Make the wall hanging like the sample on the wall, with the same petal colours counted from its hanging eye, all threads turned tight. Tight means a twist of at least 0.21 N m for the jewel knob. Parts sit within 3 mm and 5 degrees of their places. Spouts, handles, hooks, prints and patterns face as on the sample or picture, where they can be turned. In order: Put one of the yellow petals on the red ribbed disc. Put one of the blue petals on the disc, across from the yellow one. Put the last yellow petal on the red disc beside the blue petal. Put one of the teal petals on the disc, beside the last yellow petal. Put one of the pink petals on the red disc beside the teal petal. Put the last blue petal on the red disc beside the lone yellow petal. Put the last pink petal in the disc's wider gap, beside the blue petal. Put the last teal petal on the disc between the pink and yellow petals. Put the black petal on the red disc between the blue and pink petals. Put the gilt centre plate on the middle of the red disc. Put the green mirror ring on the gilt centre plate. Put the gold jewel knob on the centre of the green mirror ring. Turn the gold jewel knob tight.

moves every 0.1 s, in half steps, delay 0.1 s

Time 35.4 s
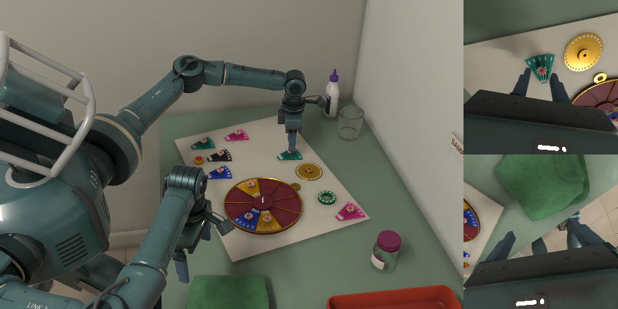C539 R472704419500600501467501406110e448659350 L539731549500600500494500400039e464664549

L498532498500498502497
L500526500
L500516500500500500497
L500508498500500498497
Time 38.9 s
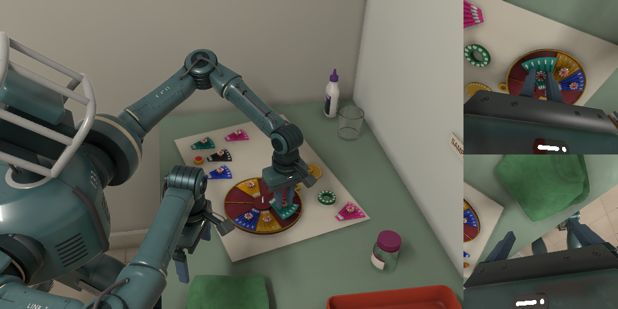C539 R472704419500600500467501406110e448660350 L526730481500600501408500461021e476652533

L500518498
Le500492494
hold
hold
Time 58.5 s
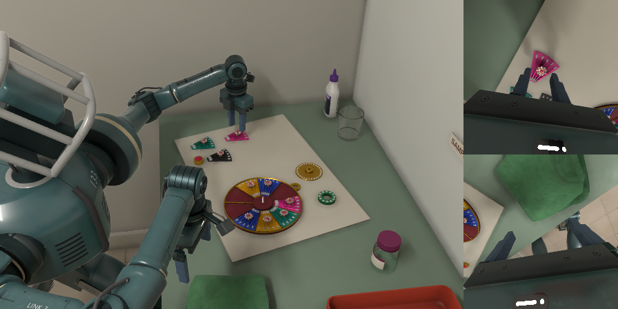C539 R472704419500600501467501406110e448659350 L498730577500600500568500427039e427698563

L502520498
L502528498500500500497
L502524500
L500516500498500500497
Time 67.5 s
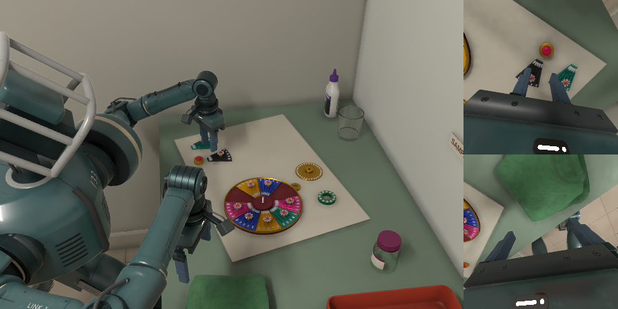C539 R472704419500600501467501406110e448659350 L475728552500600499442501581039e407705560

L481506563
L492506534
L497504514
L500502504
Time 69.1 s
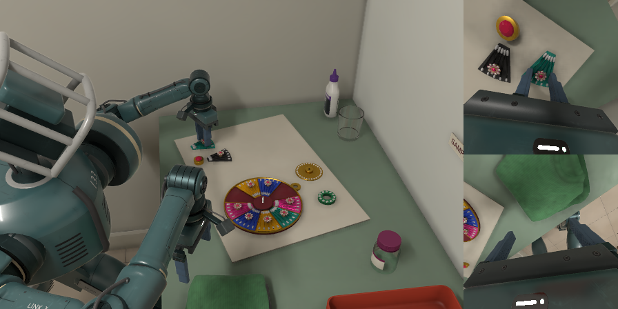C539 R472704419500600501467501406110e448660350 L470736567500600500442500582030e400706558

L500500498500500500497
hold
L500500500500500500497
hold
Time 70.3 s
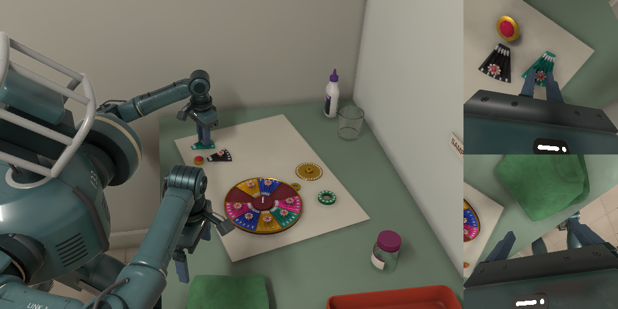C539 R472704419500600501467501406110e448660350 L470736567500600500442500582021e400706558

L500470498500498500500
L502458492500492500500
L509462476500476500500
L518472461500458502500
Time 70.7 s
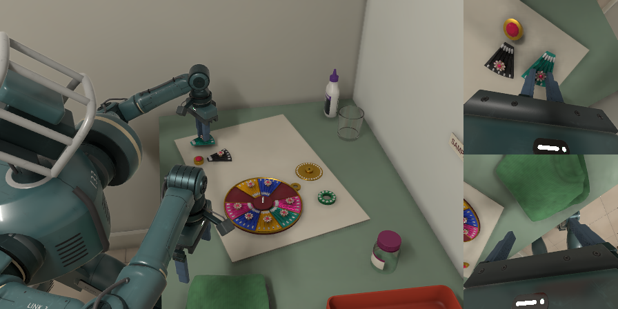C539 R472704419500600500467501406110e448660350 L471730566500600500440500580021e402705559

L522486449500446502500
L523496441502440502500
L523498437502438500500e526490507
L525498439500436500500
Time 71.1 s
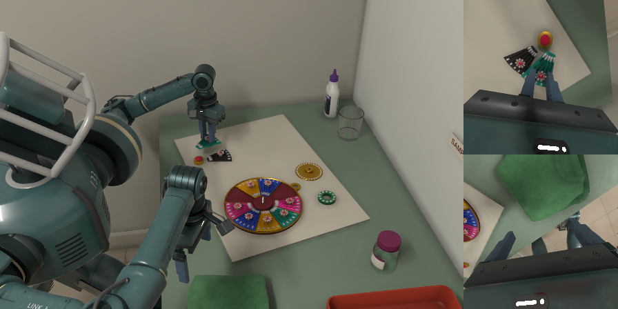C539 R472704419500600500467500406110e448660350 L475726555500600500415500552021e407703561

L525500439500436500500
L525500437500436500500
L525498437500436500500
L525498439500436500500
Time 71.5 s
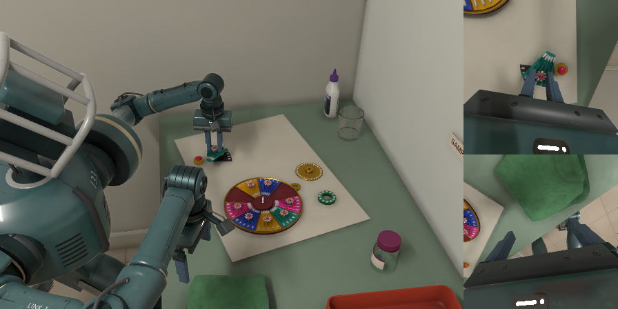C539 R472704419500600500467500406110e448660350 L481726541500600501400500507021e415701563

L525500439500436500500e542474506
L523500439498436500500e544468504
L525498439500436500500
L525498439500436500500
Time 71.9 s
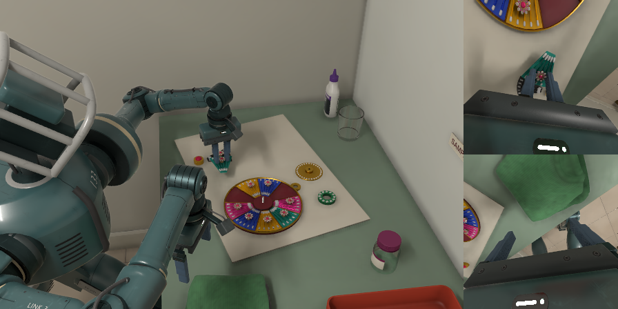C539 R472704419500600500467500406110e448659350 L486726528500600500408500460021e424696564

L525498439500436498500
L525500437500436498500
L525500439498436500500
L525500441498438500500
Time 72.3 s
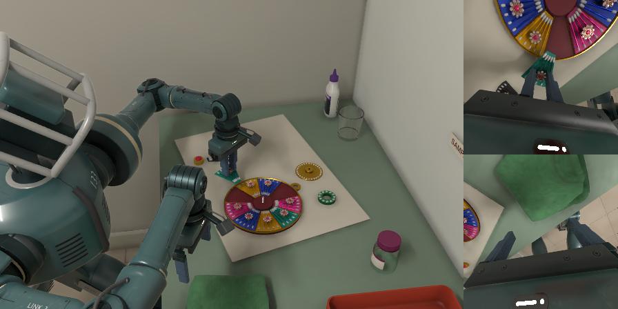C539 R472704419500600500467500406110e448660350 L491726514500600501437501422021e437688563

L521506447500446500500
L516514457500456500500
L511522475498472500500
L504524490498488498500
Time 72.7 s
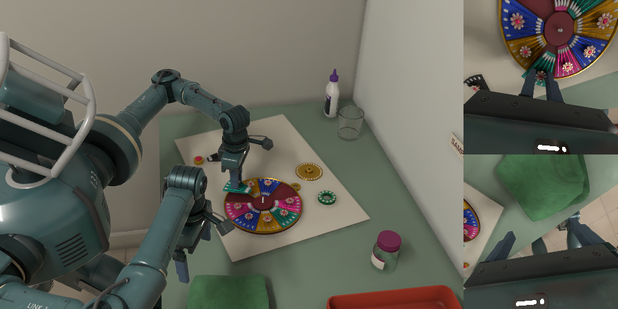C539 R472704419500600500467500406110e448660350 L496728502499600500473500404021e448679560

L502518498
L500512500500500500500
L500506500
hold
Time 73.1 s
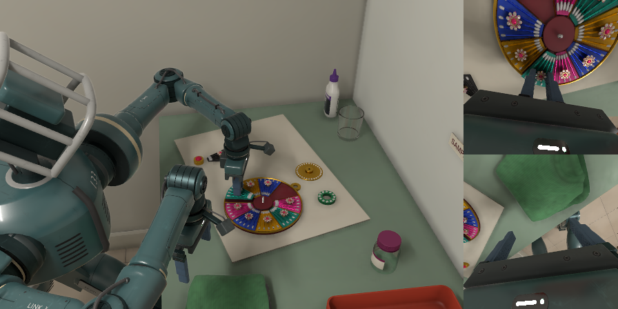C539 R472704419500600500467501406110e448660350 L496732501500600500478500402021e449678560

hold
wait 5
L498500500
hold
hold
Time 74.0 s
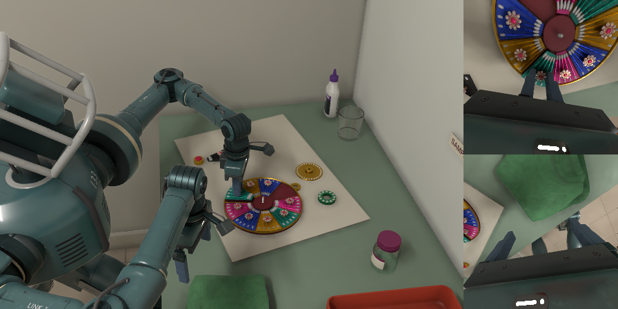C539 R472704419500600501467501406110e448660350 L496732501500600500478500402021e449678560

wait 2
L500502500500498500500
L500508500
L500512500
L500512500
L502510500
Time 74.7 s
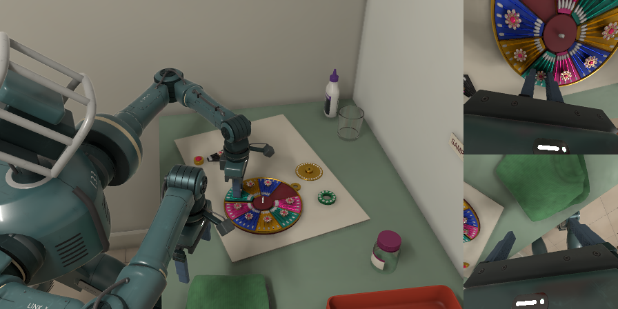C539 R472704419500600501467501406110e448660350 L496734501500600500479500402021e449678560

L502508500
L500504500500500500518
hold
hold
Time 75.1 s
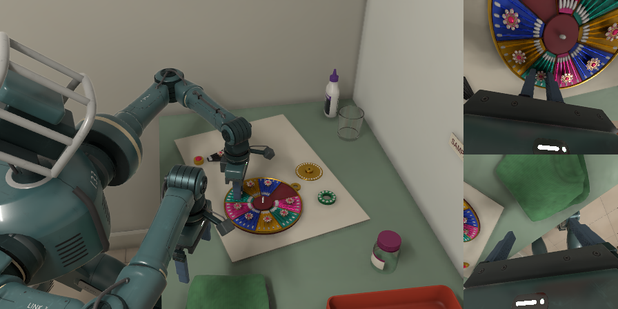C539 R472704419500600501467501406110e448660350 L496735501500600500479500402022e449678560

hold
hold
hold
L500496500
L500488502
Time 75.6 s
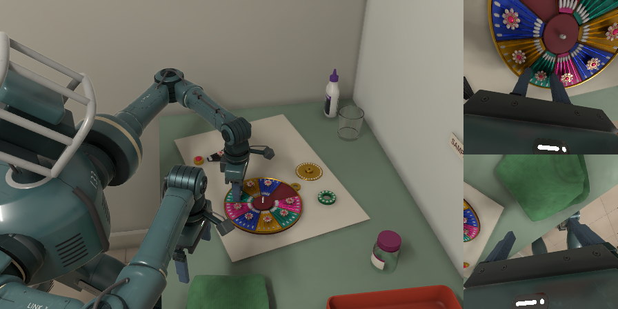C539 R472704419500600501467501406110e448660350 L496735501500600500479500402039e449678560

L498474504
L495464512
L490470540
L483482569
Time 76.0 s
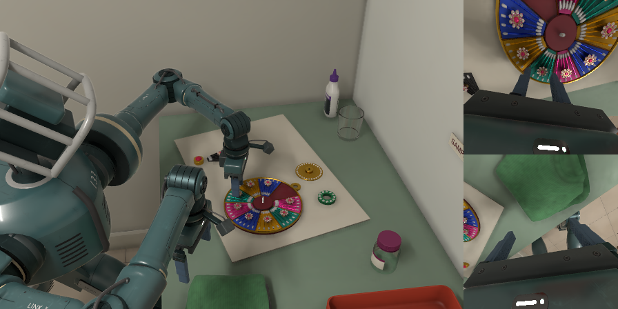C539 R472704419500600501467501406110e448660350 L496730502500600500479500402039e448679560

L478494591e429580513
L473500599e424582506
L473504603500500502500e428568501
L473504605500500502500e434550497
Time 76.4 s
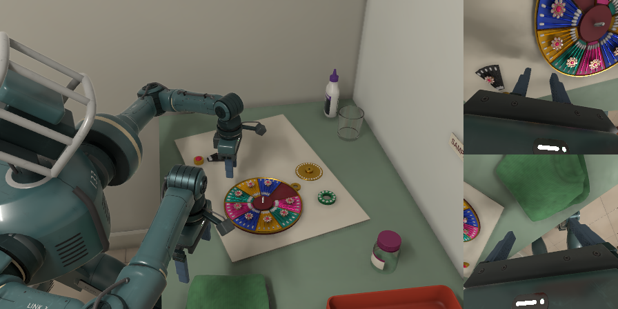C539 R472704419500600501467501406110e448659350 L491727520501600500479500402039e433694563

L473504605e436526499
L475504601e442512499
L480506579e460508498
L487508553
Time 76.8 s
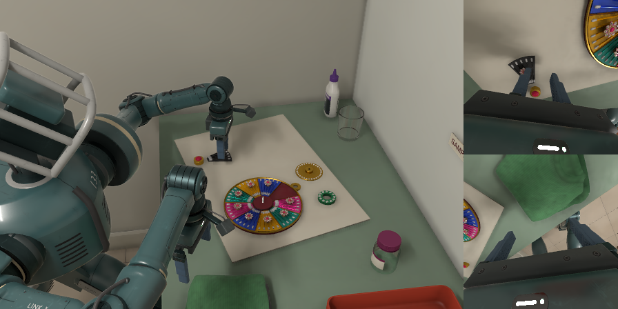C539 R472704419500600501467501406110e448660350 L486728543500600499479499402039e419702562

L495506528
L500504508
hold
hold
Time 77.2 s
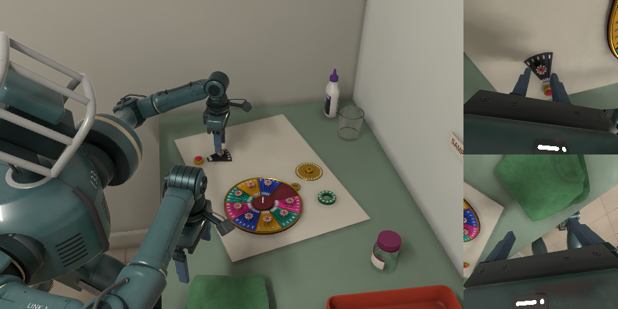C539 R472704419500600501467501406110e448660350 L484729550500600500479500402039e415703562

hold
L500506500
L500512500
L500524498
L500532498500500500497
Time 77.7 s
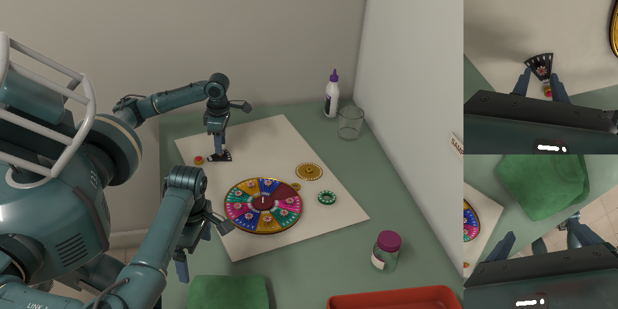C539 R472704419500600501467501406110e448660350 L484731550500600500479500402039e415703562

L502526498
L502514500500500500497
L500506500
L500502500500500500497
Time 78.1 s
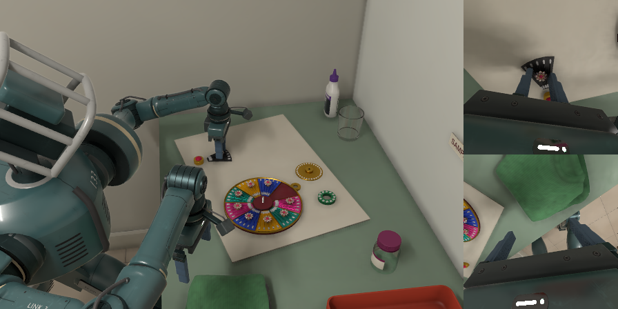C539 R472704419500600501467501406110e448660350 L484736550500600500479500402033e414704561

hold
L500500500500500500497
hold
L500500500500500500497
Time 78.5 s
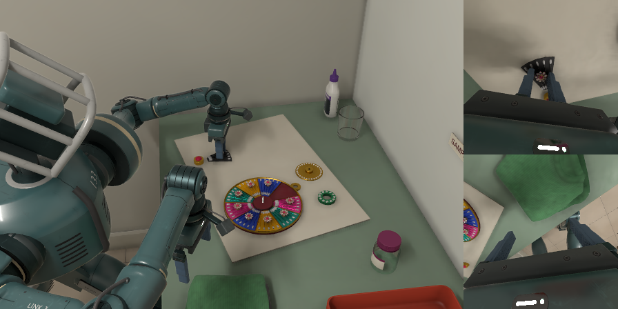C539 R472704419500600501467501406110e448660350 L484736550500600500479500402027e413704561

hold
L500500500500500500497
hold
L500500500500500500497
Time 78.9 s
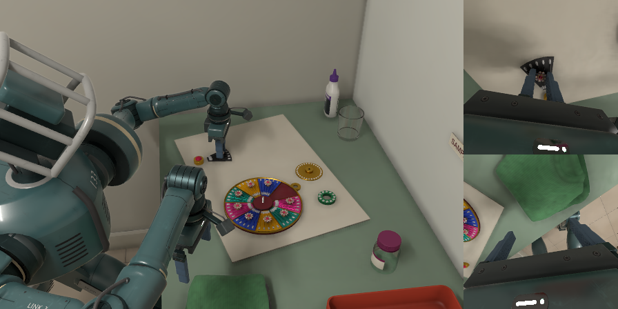C539 R472704419500600501467501406110e448660350 L484736550500600500479500402021e413704561

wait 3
L500494500
L500484500
L502470496
L508458490500498500500
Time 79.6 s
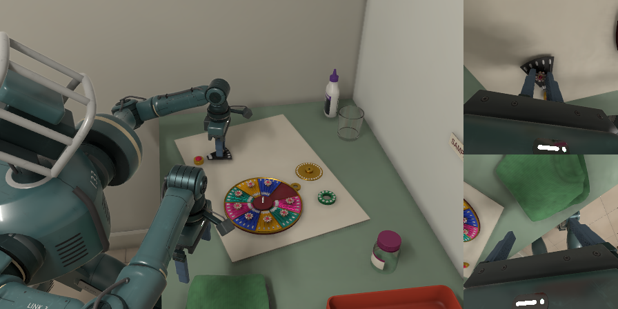C539 R472704419500600501467501406110e448660350 L484734550500600500479500402021e414704561

L529460471500494500500
L550470450500490500500
L565484433500488500500e574448508
L572494425500486500500e578438504
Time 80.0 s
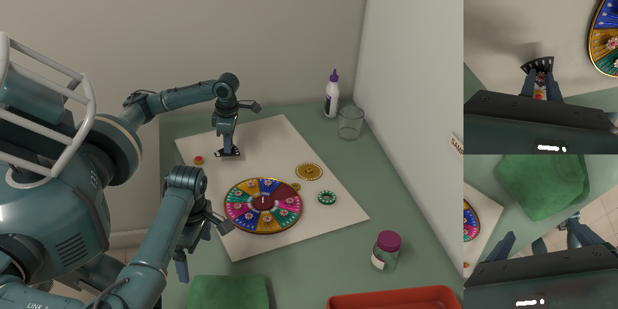C539 R472704419500600500467500406110e448660350 L492726542500600500485500401021e423700563

L574498423500486500500e582432496
L576498424500486498500
L576498422500486498500
L576500422500484498500
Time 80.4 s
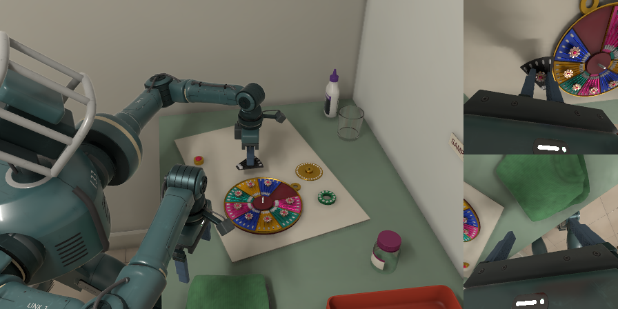C539 R472704419500600500467500406110e448659350 L509726525500600501495501400021e441685562

L576500424498484498500
L572502425498486500500
L559510439500490500500e567440445
L542518456500492498500e546458456
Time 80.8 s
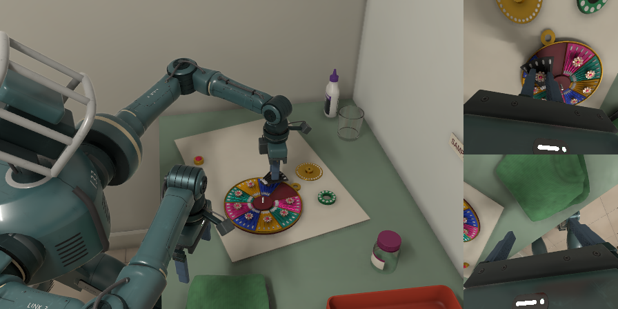C539 R472704419500600500467500406110e448659350 L524727508499600500506500400021e460667553

L523522479e521478477
L508524492e508492490
L502516498e502500498
L502508500e500494498
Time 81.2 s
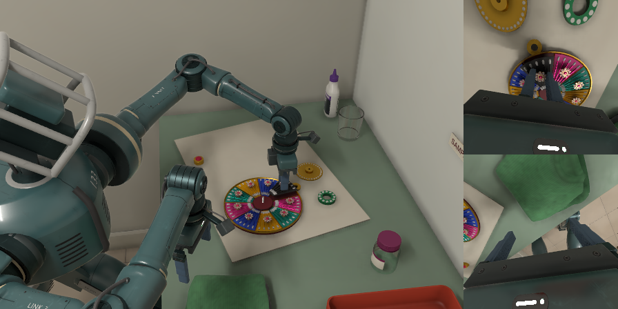C539 R472704419500600500467500406110e448660350 L528732504500600500509500400021e467661546

hold
L500500500
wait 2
L500502500
L500504500
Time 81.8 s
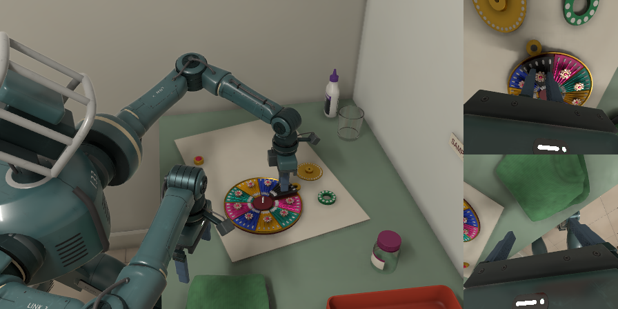C539 R472704419500600501467501406110e448660350 L528732504500600500509500400021e467660546

L500508500
L500512498
L500514498
L500514500
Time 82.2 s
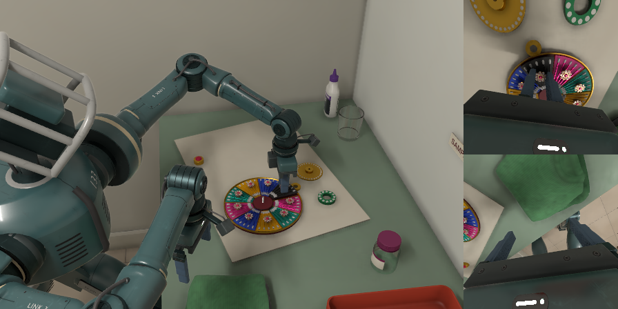C539 R472704419500600501467501406110e448660350 L528734504500600500509500400021e468661545

L500510500
L500504500500500500518
L500502500
hold
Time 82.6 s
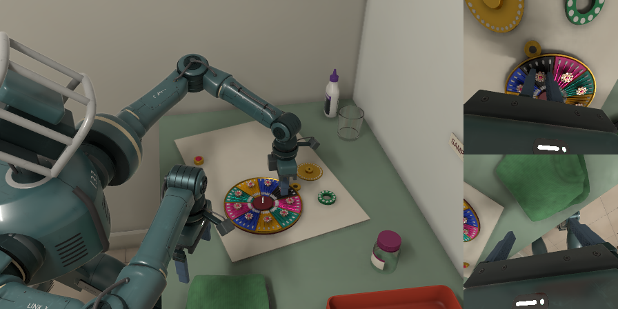C539 R472704419500600501467501406110e448660350 L528736504500600500509500400022e468661545

hold
hold
hold
L500494500
L500486500
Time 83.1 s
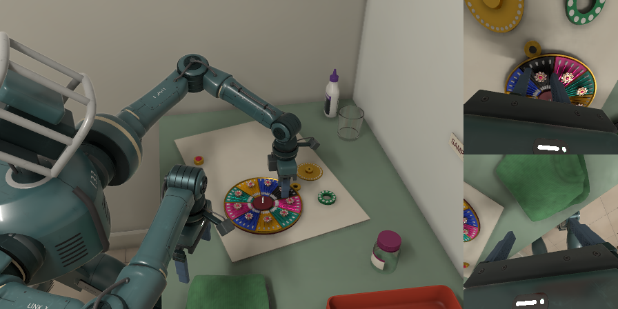C539 R472704419500600501467501406110e448660350 L528736504500600500509500400039e468661545

L500472500
L502464502
L511470515
L527480529
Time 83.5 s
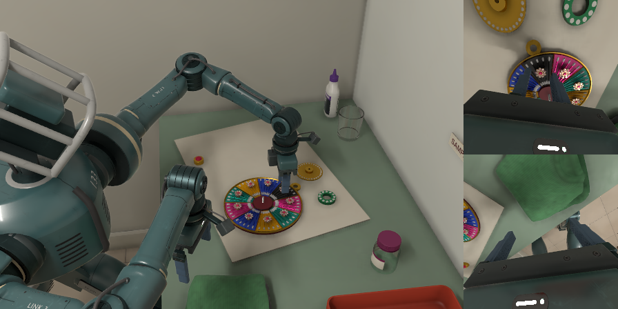C539 R472704419500600501467501406110e448660350 L529731504500600500509500400039e467660546

L546490552
L561498569
L566504575498500500500
L565506573e536498466
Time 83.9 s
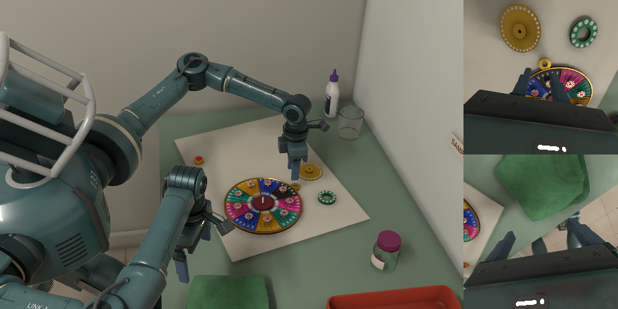C539 R472704419500600501467501406110e448660350 L538728515500600500509500400039e469659544

L551510559e532496465
L534512536e523496471
L517510519
L506506506
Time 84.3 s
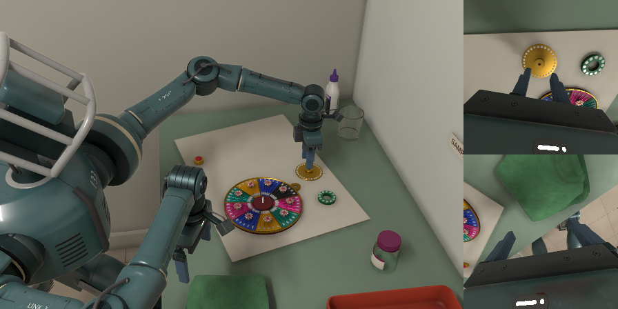C539 R472704419500600500467501406110e448660350 L549730527500600499509499400039e476659537

hold
hold
hold
hold
L502506500
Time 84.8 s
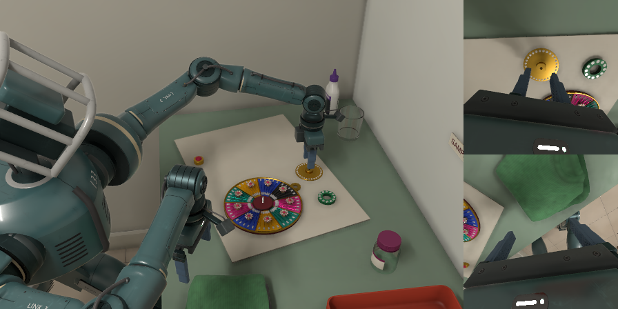C539 R472704419500600501467501406110e448660350 L550731528500600500509500400039e476659536

L504512500
L504526498
L502534498500500500495e510506490
L502530500e509500488
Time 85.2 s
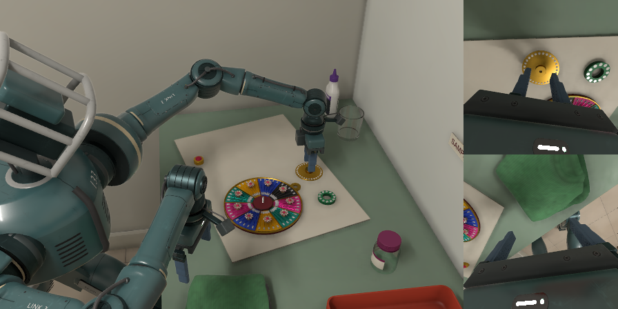C539 R472704419500600501467501406110e448660350 L550735528500600500509500400039e477660535

L502518500500500500495
L500508500500500500494
hold
hold
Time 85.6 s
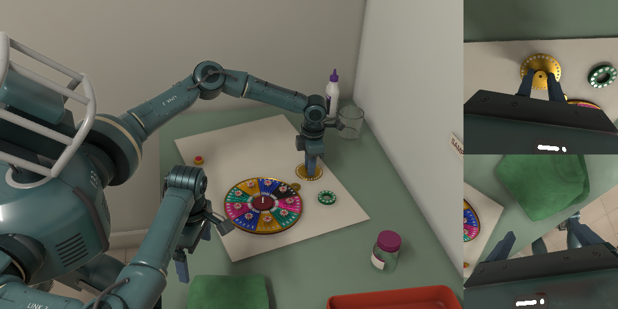C539 R472704419500600501467501406110e448660350 L550739528500600500509500400028e478661534

L500500500500500500495
hold
L500500500500500500495
hold
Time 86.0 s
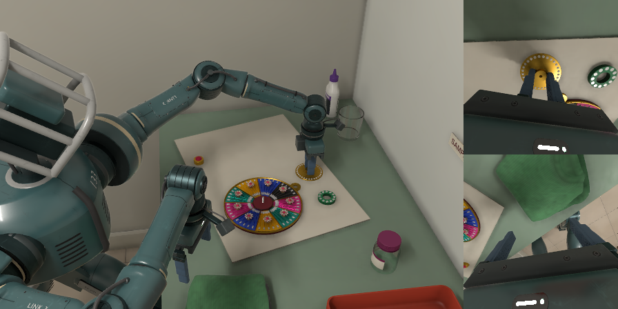C539 R472704419500600501467501406110e448660350 L550739528500600500509500400023e478661534

L500500500500500500495
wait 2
L500494500
L500484500
L496468498
L488456491
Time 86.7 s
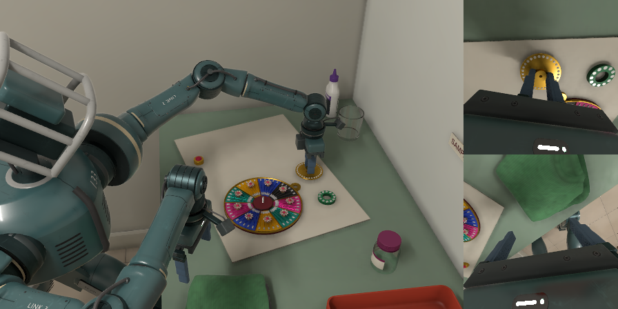C539 R472704419500600501467501406110e448660350 L551737528500600500509500400023e478660534

L467458470
L448470451
L433484437
L425494430
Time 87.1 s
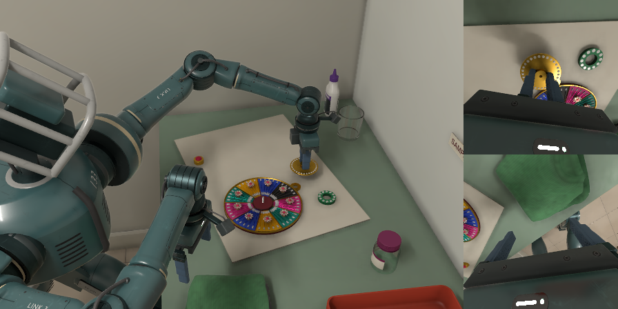C539 R472704419500600501467501406110e448660350 L544729522500600500509500400023e472655539

L421500426500498502500
L422502424
L421502426
L425502430500500500500
